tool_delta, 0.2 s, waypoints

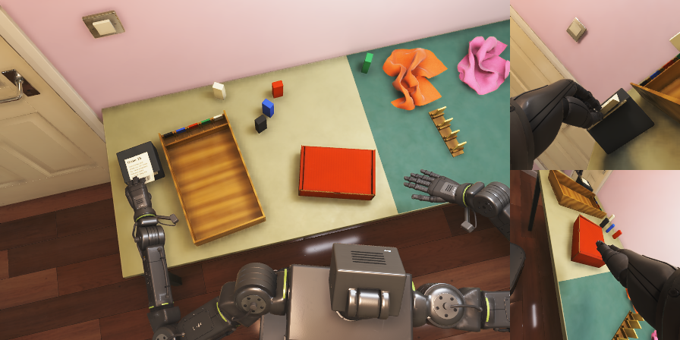R 441 1277 322, 0 100 1, -82 0 58, 25, tips 47 87 62, 22 121 81, 4 129 86, -14 119 85, -34 103 72. L -412 1355 403, -23 74 63, 26 67 -69, 0, tips 13 -36 104, 18 -45 105, 3 -46 105, -10 -45 102, -24 -43 92. Base. Camera 1448, -4 95 31, 100 5 0

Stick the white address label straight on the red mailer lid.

R500500500500500500499t499501500i500500500r500502497l500500500 L500490475500500500500t501491496i499508497m500503499r500503499l500500500 B500500500
